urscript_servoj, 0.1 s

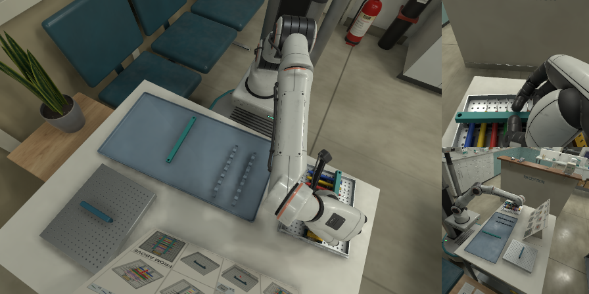R joints -20 38 66 16 103 -88, 544 382 37, -56 11 -82, 19 98 0, 0, tips 24 51 154, 26 81 158, 9 64 89, -14 61 80, -31 60 72. Torso joints 256. Base. Camera 853 142 682, -43 -18 -88, -45 89 4
servoj([-0.3417, 0.6576, 1.1538, 0.2837, 1.8036, -1.5315])
rq_move(255)
set_thumb([0.024, 0.051, 0.154])
set_index([0.026, 0.081, 0.158])
set_middle([0.009, 0.064, 0.089])
set_ring([-0.014, 0.061, 0.080])
set_little([-0.031, 0.060, 0.072])
set_torso([0.256])
set_base([0.000, 0.000, 0.0000])

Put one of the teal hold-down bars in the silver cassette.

servoj([-0.3435, 0.6563, 1.1613, 0.2876, 1.7900, -1.5257])
rq_move(254)
set_thumb([0.026, 0.059, 0.152])
set_index([0.028, 0.071, 0.152])
set_ring([-0.015, 0.062, 0.079])
set_little([-0.031, 0.060, 0.073])
set_base([0.000, 0.000, 0.0004])
